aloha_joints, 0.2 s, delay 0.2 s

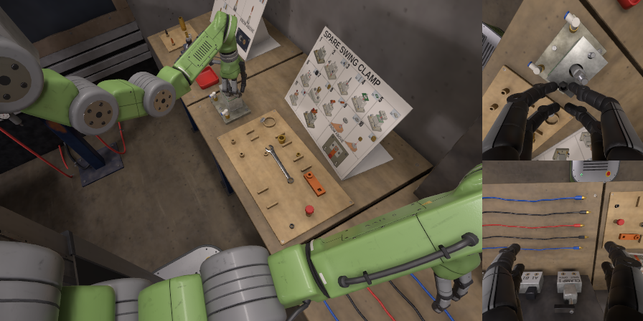R joints 14 10 71 34 117 151 13, 561 -320 270, 0 0 -100, 0 100 0, 126, tips 18 -74 147, 18 74 147, -18 74 147, -18 -74 147. L joints 26 27 19 52 139 121 -27, 559 426 102, 0 0 -100, 77 64 0, 15, tips 19 16 146, 18 -16 146, -18 -11 145, -18 11 144. Torso joints 813. Base. Camera 299 -316 817, 15 53 -83, 88 -46 -14
[0.448, 0.463, 0.335, 0.916, 2.419, 2.117, -0.479, 0.12, 0.019, 0.016, 0.146, 0.018, -0.016, 0.146, -0.018, -0.011, 0.145, -0.018, 0.011, 0.144, 0.251, 0.167, 1.238, 0.586, 2.045, 2.638, 0.224, 1.00, 0.018, -0.074, 0.147, 0.018, 0.074, 0.147, -0.018, 0.074, 0.147, -0.018, -0.074, 0.147, 0.813, 0.000, 0.000, 0.000]

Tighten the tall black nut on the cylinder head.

[0.450, 0.478, 0.320, 0.913, 2.420, 2.114, -0.375, 0.13, 0.019, 0.016, 0.146, 0.018, -0.016, 0.146, -0.018, -0.016, 0.146, -0.018, 0.015, 0.146, 0.251, 0.167, 1.237, 0.586, 2.045, 2.638, 0.224, 1.00, 0.018, -0.074, 0.147, 0.018, 0.074, 0.147, -0.018, 0.074, 0.147, -0.018, -0.074, 0.147, 0.813, 0.000, 0.000, 0.000]
